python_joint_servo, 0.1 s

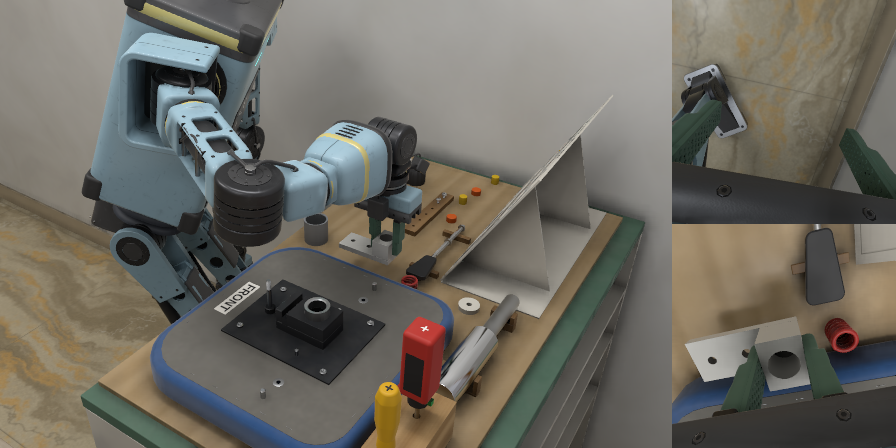R joints 102 64 -86 121 -97 87 -4, 414 -300 932, 1 0 -100, 87 -48 1, 33. L joints 21 10 -118 21 -4 -17 92, -24 279 340, -4 9 -100, 50 87 6, 110. Torso joints 448. Base. Camera 399 -1354 1648, -6 84 -54, 100 7 0
right.servo_j([1.772, 1.125, -1.503, 2.115, -1.694, 1.526, -0.075])
right.gripper.move(0.033)
left.servo_j([0.360, 0.172, -2.060, 0.373, -0.063, -0.290, 1.598])
left.gripper.move(0.110)
torso.move(0.448)
base.move(0.000, 0.000, 0.000)

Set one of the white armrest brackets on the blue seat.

right.servo_j([1.787, 1.136, -1.488, 2.110, -1.671, 1.544, -0.259])
right.gripper.move(0.024)
